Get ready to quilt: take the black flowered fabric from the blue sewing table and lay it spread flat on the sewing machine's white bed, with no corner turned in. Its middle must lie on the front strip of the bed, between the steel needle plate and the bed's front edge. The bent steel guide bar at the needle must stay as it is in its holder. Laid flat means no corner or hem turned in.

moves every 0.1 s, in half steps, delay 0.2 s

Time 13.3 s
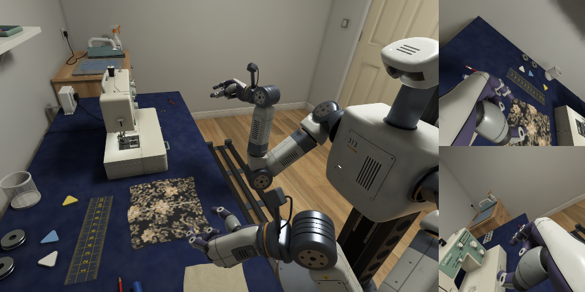C534 R496586469408537510506488599029t515516624i516577625m506543574r490540566l479539559e547654431 L494607334447535577572469563029t515484624i516423625m506457574r490460566l479461560e589648300

R446562445505470481500t500501500i500501500m500500501r500501500l500500501e524526527 L466536526482488491500t500501500i499500500m500500501r500501500l500499500
R446562445505470481500m500500501e517522537 L466538528482488491500t500502500i500495500m500500501r500500501l500500501
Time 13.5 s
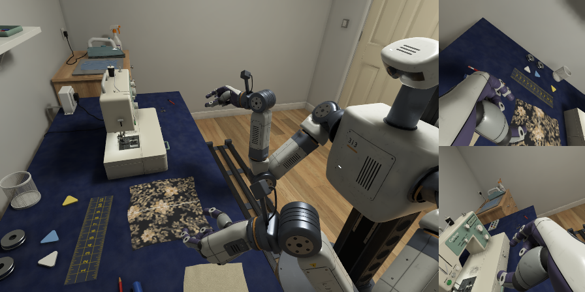C534 R490593463410544501494486599023t515519624i516571625m506543573r490540565l479540559e551657431 L491611337445542573568471568025t515482624i516427625m506457573r490460566l479461559e586646301

R446558447505468479500i499511501e509514546 L464538528482488491500i499490501r500500501e475484516
R446552447504468478500e499504553 L464536526482488489500e476474504
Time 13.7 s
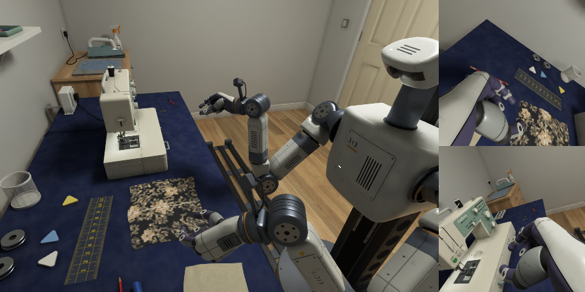C534 R485600456414550492482485597024t515520624i516574625m506543574r490540565l479539560e553660435 L487615340444548567564474572025t515482624i515426625m506457574r490460566l479461559e584646304

R446544445505470479500e487496565 L466536526482488489500e476466498
R446538447505470479500e479488557 L466536526482488491500e473464499
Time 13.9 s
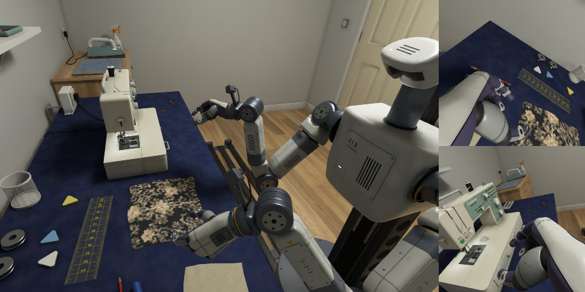C534 R479606450420557483470485594029t515517624i515577625m506543574r490541566l479540560e553661440 L483619342443554562560476577029t515484624i515423625m506457574r490460566l479461560e582643304

R447534449505468479500e476482531 L466536526482488491500e471468509
R447530449504468478500e476480504 L467534525482488491500e469474523
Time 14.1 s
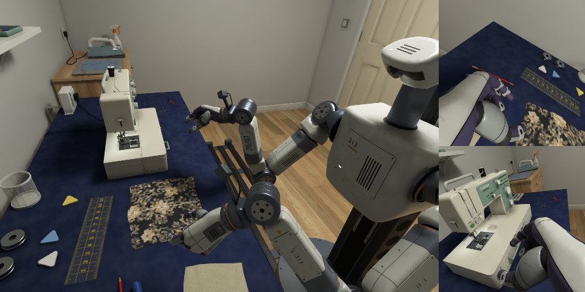C534 R474610444426564477459486590029t515516624i515577625m506543574r490541566l479540560e551660446 L480623345442560555556479581029t515484624i515422625m506457574r490460566l479461560e579639304

R446528447505470481500e476478496 L467534525482488491500
R441534441505470481500e475476502 L466536526482488489500
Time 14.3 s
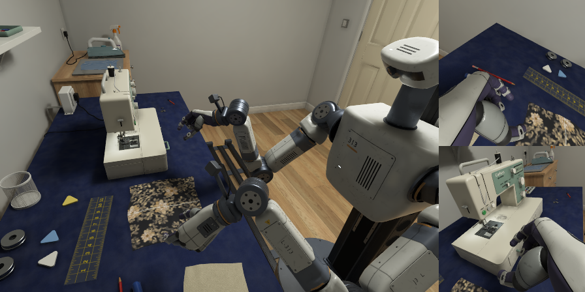C534 R469614439435570470448488585029t515516624i515577625m506543574r490541566l479540560e549658447 L476627347442566548551483584029t515484624i515422625m506457574r490460566l479461560e576637306

R439546439505472481500e477478511 L464540528482488489500
R439556439504474483500e484484504 L459542531484488492500
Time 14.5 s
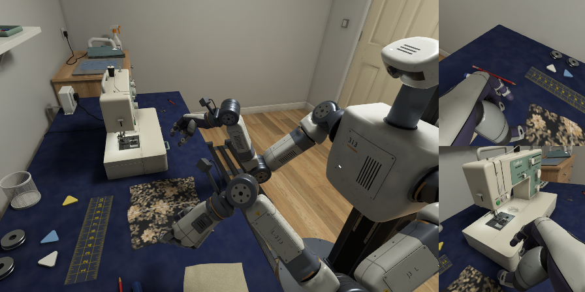C534 R463618432444575465438491578029t515516624i515577625m506543574r490541566l479540560e546655447 L473631350443571541547487587029t515484624i515422625m506457574r490460566l479461560e572635311

R443564442503478486500e492492492 L459546533484488492500
R445572442503480488500e498496485 L459546533486490492500e471470548
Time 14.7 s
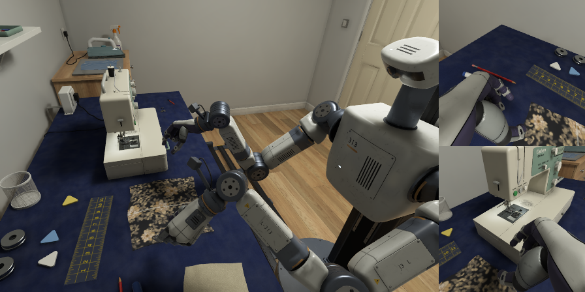C534 R457624426453579461431494572029t515516624i515577625m506543574r490541566l479540560e544653447 L468636352444575534543491590029t515484624i515422625m506457574r490460566l479461560e569633316

R448578445502484490500e499498489 L461544529487492495500e472460538
R451580450502486492500e496496507 L462540525491494496500e475458535
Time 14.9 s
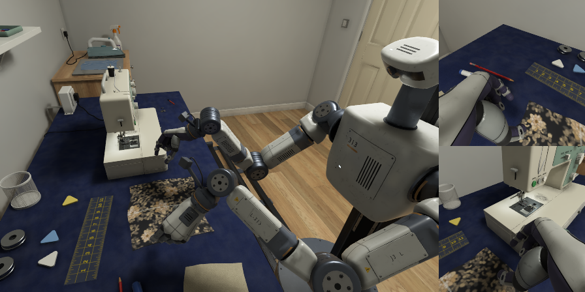C534 R451631420459581459426497567029t515516624i515577625m506543574r490541566l479540560e544653446 L464641356445579528539495592029t515484624i515422625m506457574r490460566l479461560e566630322

R459574458501490494500e496496509 L469534523493494496500e478464536
R467562469501494496500e498498500 L474526520495496497500e481468532
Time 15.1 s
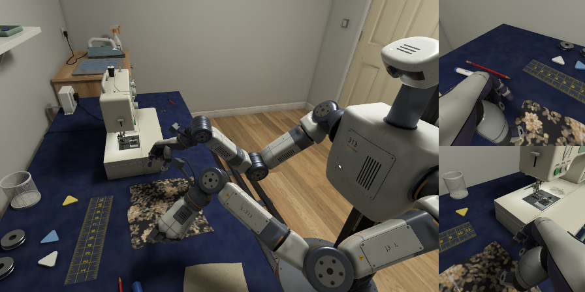C534 R446640414464583457422499563029t515516624i515577625m506543574r490541566l479540560e543652446 L460645358445580524537498593029t515484624i515422625m506457574r490460566l479461560e563625325

R477542478 L484518513496498499500e489478520
R490518489500498500500 L493508504
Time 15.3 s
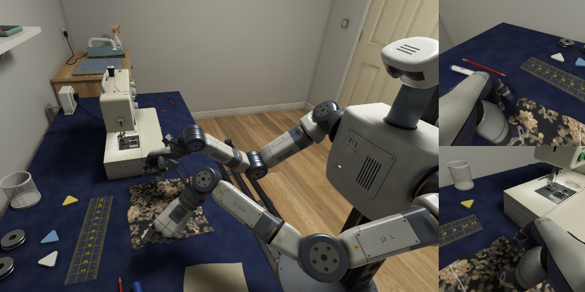C534 R443647411467584457420500561029t515516624i515577625m506543574r490541566l479540560e543652446 L457648361446582521535499594029t515484624i515422625m506457574r490460566l479461560e561622329

R499502496
hold
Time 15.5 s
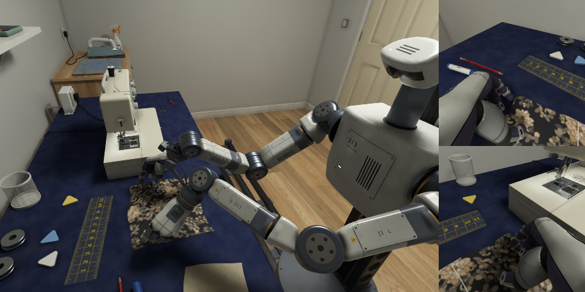C534 R442650409468584457420500560029t515516624i515577625m506543574r490541566l479540560e543652445 L456649361446582520535500594029t515484624i515422625m506457574r490460566l479461560e561621330

hold
R498502501 L500504500
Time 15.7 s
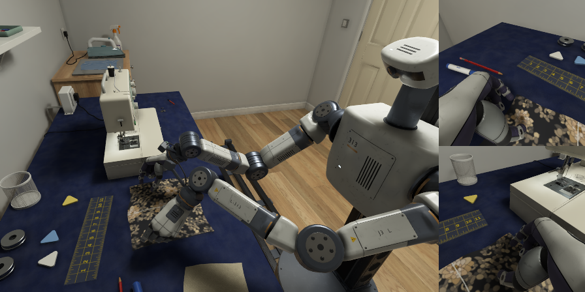C534 R442649409468584457420500560029t515516624i515577625m506543574r490541566l479540560e543652445 L456649361446582520535500594029t515484624i515422625m506457574r490460566l479461560e561621330

R496506501500500502500 L498506501
R493508502498502501500 L495510503e495490503
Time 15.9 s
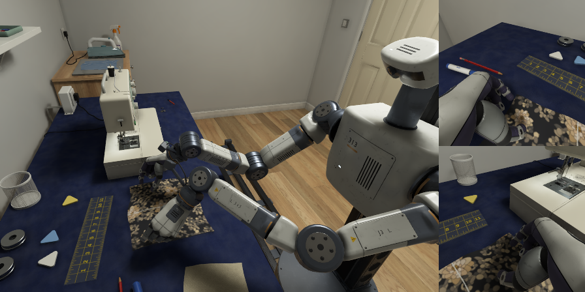C534 R442650409468584457420500560029t515516624i515577625m506543574r490541566l479540560e543652445 L456649361446582520535500594029t515484624i515422625m506457574r490460566l479461560e561621330

R493510502 L495510503500498500500e495488505
R493510502 L496510501e497492505
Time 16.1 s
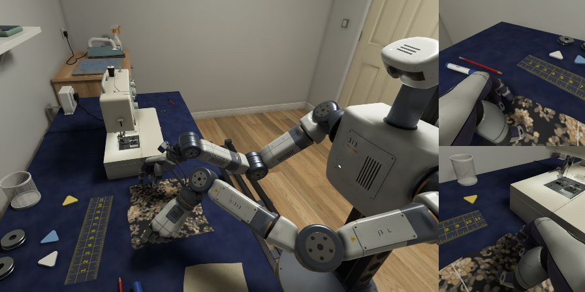C534 R441651410467584456420500560029t515516624i515577625m506543574r490541566l479540560e543652445 L456650362446582520535500594029t515484624i515422625m506457574r490460566l479461560e560620331

R495510503500500502500 L497510503e494492507
R495510505 L495508503e495490505
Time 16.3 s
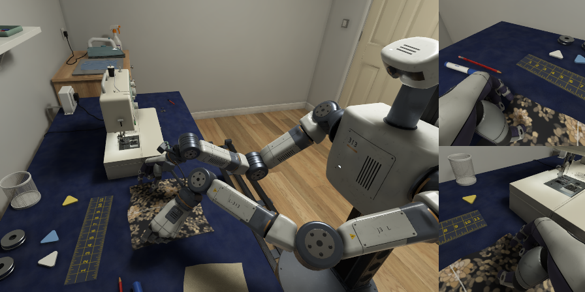C534 R440651410467583456420500561029t515516624i515577625m506543574r490541566l479540560e543652445 L455652362446582520534500594029t515484624i515422625m506457574r490460566l479461560e560619331

R493510504498500501500 L495508503e494492507
R493510502 L497510503e497494505
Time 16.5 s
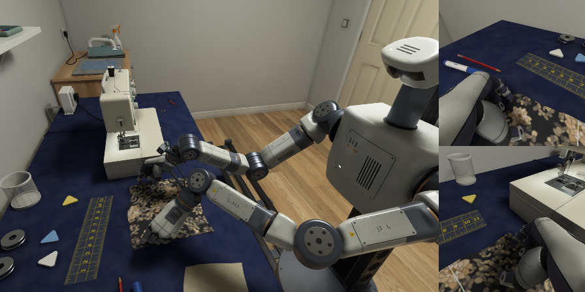C534 R440652410466583456420500561029t515516624i515577625m506543574r490541566l479540560e543653446 L455652362446582520534500594029t515484624i515422625m506457574r490460566l479461560e560618332

R495510503498502501500 L497510503e496494507
R495510503 L495510503500498498500e497492512
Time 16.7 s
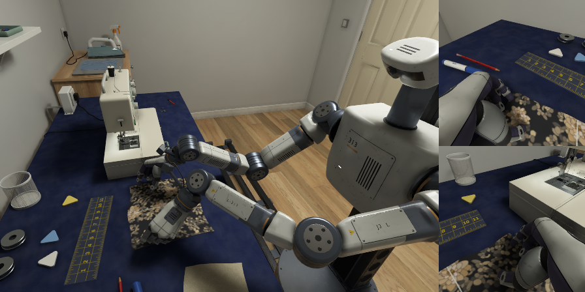C534 R439654410466583455420500561029t515516624i515577625m506543574r490541566l479540560e544653446 L454654362446582520534500594029t515484624i515422625m506457574r490460566l479461560e560618332

R493510502 L495510505e497492512
R494510500 L497510503e499494506
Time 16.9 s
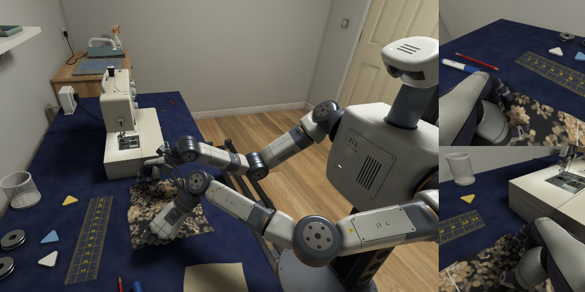C534 R438655411465582455421500561029t515516624i515577625m506543574r490541566l479540560e544653446 L454655363446582520534500594029t515484624i515422625m506457574r490460566l479461560e559617333

R498510500500500502500 L500510500e498496501
R500510500 L500512498e498496500
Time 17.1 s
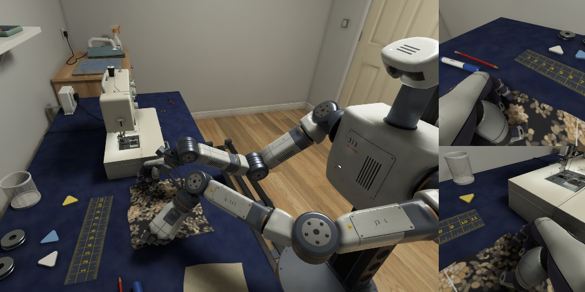C534 R438656411465582455421500561029t515516624i515577625m506543574r490541566l479540560e544653446 L454656363446582520533499594029t515484624i515422625m506457574r490460566l479461560e559616334

R500510500 L500512500e498496501
R500500500 L500500500
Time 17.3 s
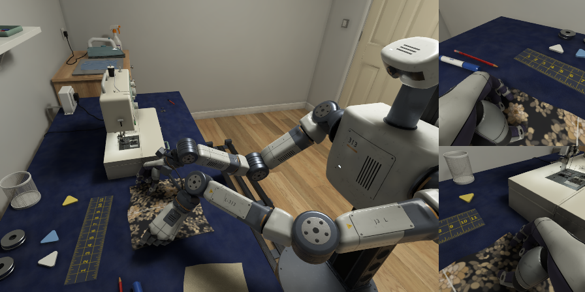C534 R438657411464582454421500561029t515516624i515577625m506543574r490541566l479540560e545654446 L454657363446582519533500594029t515484624i515422625m506457574r490460566l479461560e559616334

hold
Rt499499500 Lt499501500
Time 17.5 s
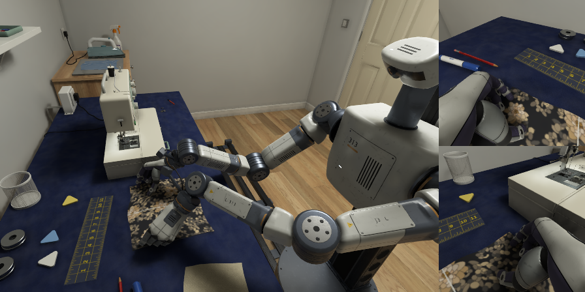C534 R438657411464582454421500561029t516516624i515577625m506543574r490541566l479540560e545654446 L454657363446582519533500594029t516484624i515422625m506457574r490460566l479461560e559615334

hold
hold
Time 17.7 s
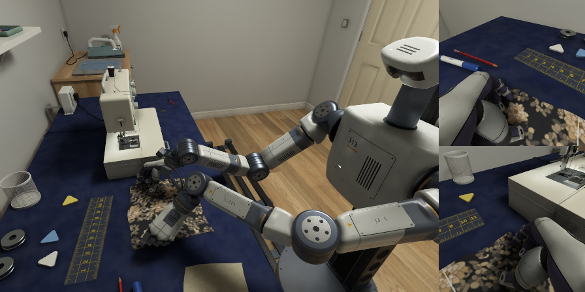C534 R438657411464582454421500561029t515516624i515577625m506543574r490541566l479540560e545654446 L454656363446582519533500594030t515484624i515422625m506457574r490460566l479461560e559615334

hold
R500504500t500503500i500498500 L500504500t500498500i500502500
R500506500t500505500i500495500 L498506500t500495500i500504500
L498506501
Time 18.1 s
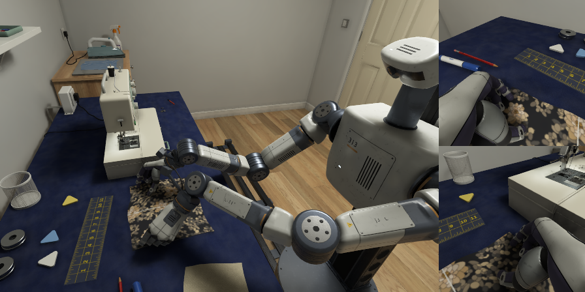C534 R438657411464582454421500561029t515516624i515577625m506543574r490541566l479540560e545654446 L454657363446582519533499594030t515484624i515422625m506457574r490460566l479461560e559615334

R499506498t499505500i500495500 L497506503i500504500e497492503
R499506496t499505500i500495500 L499506504t499496500i500504500
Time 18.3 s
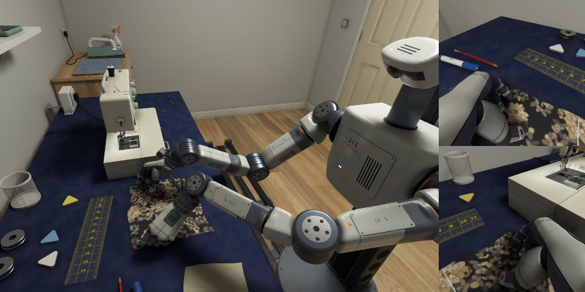C534 R438657411464582454421500561026t516518625i515575625m506543574r490541566l479540560e545654446 L454657363446582519533500594027t516483624i515424625m506457574r490460566l479461560e559615334

R499506496t499505500 L497506503t499496500i500504500
R499506496t499505500i500495500 L497506505500500500500t499496500i500504500
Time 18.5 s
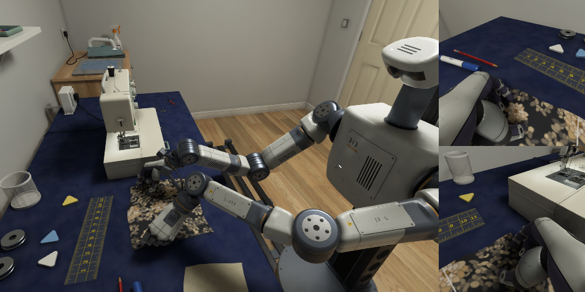C534 R438657411464581454421500561023t516520625i515573625m506543574r490541566l479540560e545654446 L454657363446582519534500594025t516481624i515425625m506457574r490460566l479461560e558614334

R499506496t499506500i500495500 Li500505500
R499506496t499506500i500495500 L497506503t500496500
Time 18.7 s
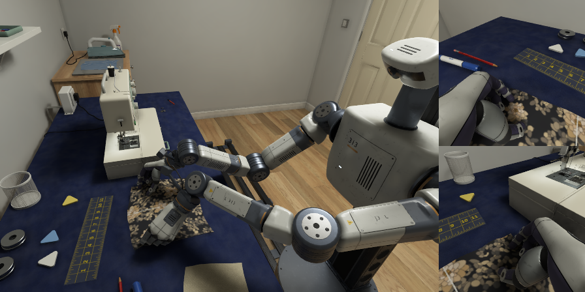C534 R438657410464581454421500561020t516521625i515570625m506543574r490541566l479540560e545654446 L454657364446582519534500594023t516479624i515427625m506457574r490460566l479461560e558614334

R499506496t499506500i500495500 L497506503t500501500i500505500
R499506496t499507499i500495500 L497506505i500505500
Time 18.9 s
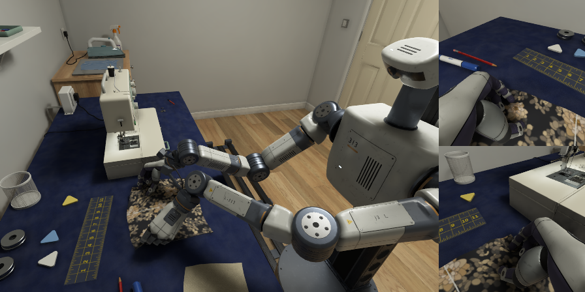C534 R438657410464581454421500561017t516524625i515568626m506543574r490541566l479540560e545654446 L453657364446582519534500594020t516478624i515429625m506457574r490460566l479461560e558614335

R499506496t499507499i500494500 L497506505t499502500i499505500
R499506496i500494500 L496506507i500506500
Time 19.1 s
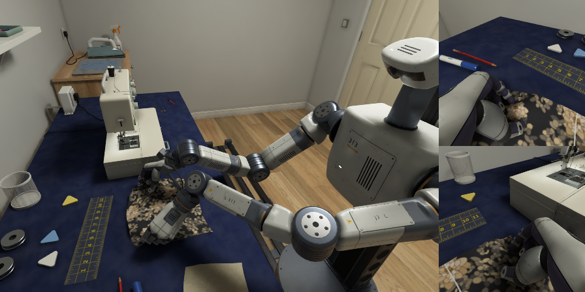C534 R438657409464581454421500561013t516526625i515565626m506543574r490541566l479540560e545654445 L453657364446582519534500594018t516477624i515431626m506457574r490460566l479461560e558614335

R499506496t499505500i500493500 Li500506500
Rt499505500i501493500 Li501507499
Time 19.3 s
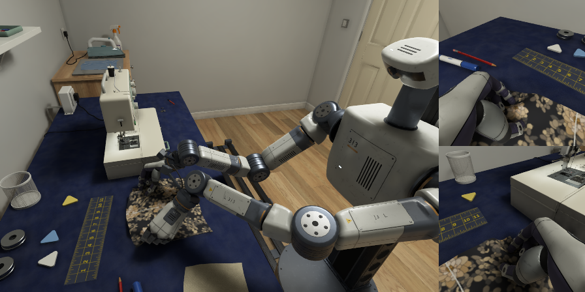C534 R438657409464582454421500561008t516530625i515563626m506543574r490541566l479540560e545654445 L453656364446582519533500594019t516478624i515432626m506457574r490460566l479461560e558614336

Ri501492499 Li501508499
Rt499506500i501492499
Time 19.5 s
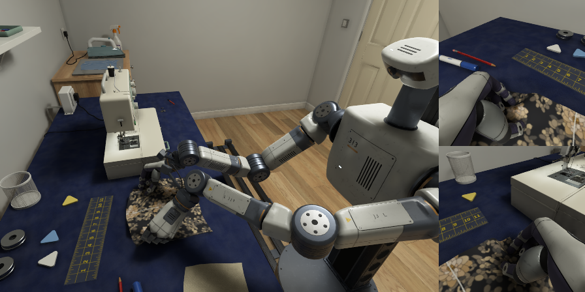C534 R438657409464581454421499561005t515532625i515560626m506543574r490541566l479540560e545654445 L453656365446582519533500594017t515478624i515435626m506457574r490460566l479461560e558614336

Rt499506500i501493499 Li500505500
Rt499507499i501494498 Li500504500
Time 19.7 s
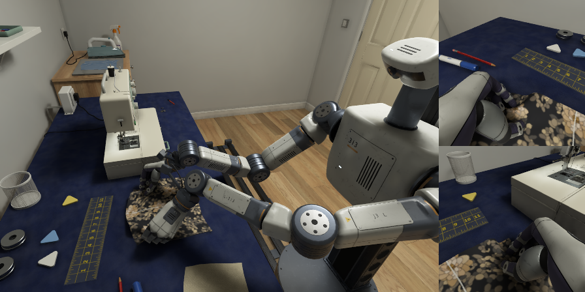C534 R439657409464581454421499561001t516534625i516555626m506543574r490541566l479540560e545654445 L453657365446582519534500594014t515477624i516440625m506457574r490460566l479461560e558614336

Rt499509499i501494498 Li500504500
Rt499508499i500498500 Li501505500
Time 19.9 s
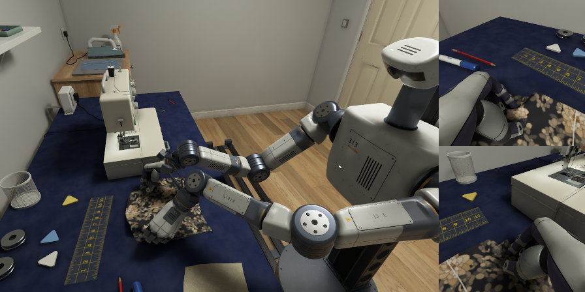C534 R439656408464581454421500561000t516535626i516552626m506543574r490541566l479540560e545654445 L453657365446582519534500594013t516477624i516442626m506457574r490460566l479461560e558614336

Rt500510497i501494498m500500499r500500499l500500499 Li501505500
Rt500512496i502490497m500500497r500500497l500500497 Li501506499
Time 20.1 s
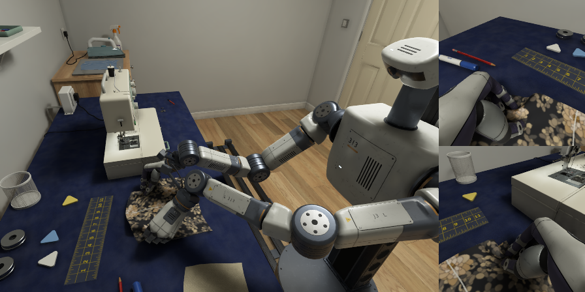C534 R439656408464581454421500561000t516536626i516552626m506543574r490541566l479540560e545654445 L453657365446582519534500594012t516477624i516444626m506457574r490460566l479461560e558614336

Rt500513496i502490497l501500497 Li500506498
Rt500514496i502490497m500500497r500500497 Lt499498500i500502499
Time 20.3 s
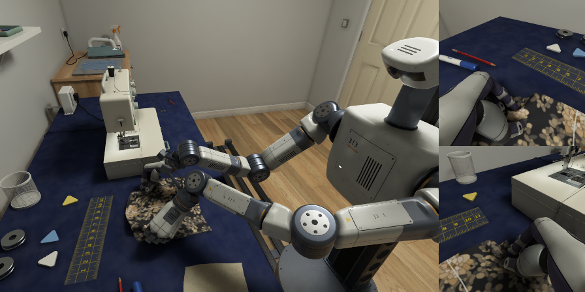C534 R439656408464581454421500561000t516536626i517551626m506543574r490541565l478540559e545654445 L453657365446582519534500594010t516477624i517447626m506457574r490460566l479461560e558614336

Rm500500497r500500497l501501498 Lt500493499i501504498m500500498r500500498l500500498
Rm500500497l500500498 Lt500492499i501505499m500500497r500500497
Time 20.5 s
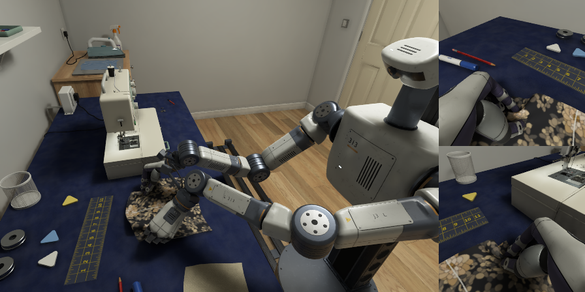C534 R439656408464581454421500561000t516536626i517551626m506543571r490540563l479540557e545654445 L453657365446582519534500594008t516477624i517451624m506457574r490460566l479461560e558614336

Rm500500497r500500497l500500498 L498506501m500500497r500500497l501500497
Rm500500497r500500497l500500498 Lt499495499i500503499m500500497r500500497
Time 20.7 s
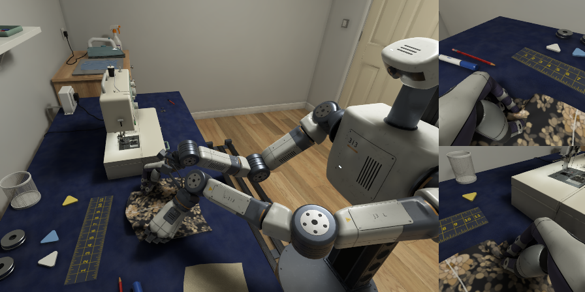C534 R439657409464581454421500561000t517536626i518551625m506543569r490540561l479540556e545654445 L453657365446582520534500594003t516473624i518453624m506457573r490460564l478461558e558614336

Rm500500497l500501498 Lt499495499i500504499m500500497r500500497l501499497
R498502500r500501498l500501498 L498502500t499494499m500500497r500500497
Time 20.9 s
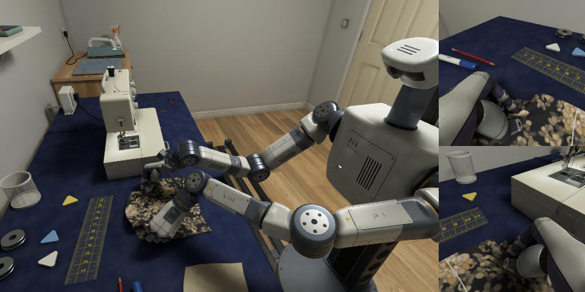C534 R439657409464581454421500561000t517536626i518551625m506544567r490540560l479540554e545654445 L453657366446582520534500594002t516472624i518455624m506457571r490460563l479461557e558614337

R500484500500500498500m500501498 L500482500m500500497r500500497l500500498e495480495
R504462501r500501499 L504460499m500500497r500499498l500500498e491466485
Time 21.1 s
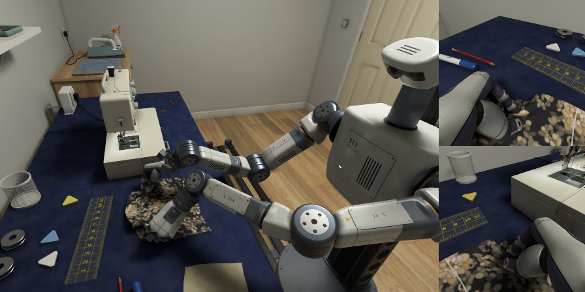C534 R439657409464582454421500561000t517536626i518551625m506544566r490541558l478541553e545654445 L453657366446582520534500594001t516472624i518455624m506457569r490460561l479460555e558614337

R515434506502500499500t499512497i500493498m500501500r500501500 L516434502498500500500l500499498e494462474
R530420510t499511497m500500502r500501501l500500501 L531420508m500499498e496462466
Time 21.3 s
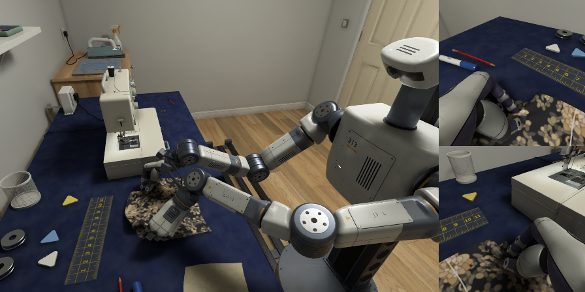C534 R439653408465582454421500561000t517536626i518551625m506544565r490541558l478541553e544653445 L453653366446582519533500594001t516471624i518454624m506457567r490460559l479460554e558610335

R548412512r500500502 L548412514r500499499e496452458
R564416515500500498500m500499502l501499502 L564416516499498498500i501505498e501446455
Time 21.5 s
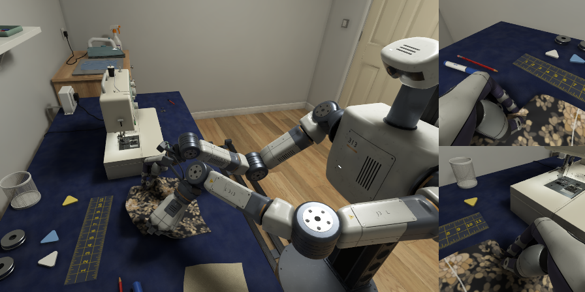C534 R442645409465582455421500561000t516537626i517552626m506545565r490542558l478541553e542651445 L456645366446582519534500594001t516471624i518454624m506456566r490459559l479459553e557606331

R576420518 L578418518499496498500r499499499e503442457
R582422517502500499500t500511497e497498505 L584422520e506434460
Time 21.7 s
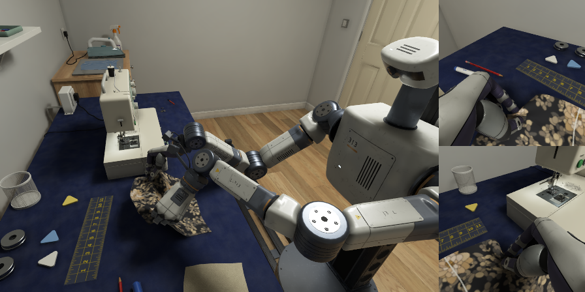C534 R448636411466583455421500561000t516537626i517552626m506544567r490542559l478541554e542651446 L462636368446582518533501594001t516471624i518454624m506456565r490459558l479459553e557601327

R583426513503500497500t500512497i502491497e491490504 L585426516501496496500m500500499e508440467
R580428510t500513496i502490496m500501499l500501499 L579428512499496496500r500499499e509450473
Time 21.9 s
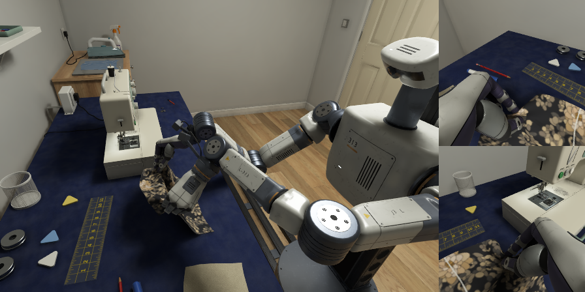C534 R457628413466583456421500561000t516537626i517552626m506544567r490541560l479540554e541651446 L471628370446583517532501595001t516471624i518454624m506456565r490458558l479459553e558595322

R559450505t500513496i502489496r499501499 L558450507499498496500
R533472500502500499500m500501498r499501498l500501498 L532474502
